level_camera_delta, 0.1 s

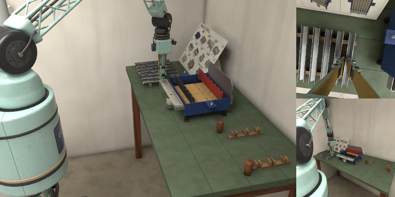R 63 750 1604, 0 100 0, 21 0 -98, 11. Base. Camera 795, -1 49 87, 100 3 0

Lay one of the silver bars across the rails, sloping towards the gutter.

R500500500500500500489 B500500500
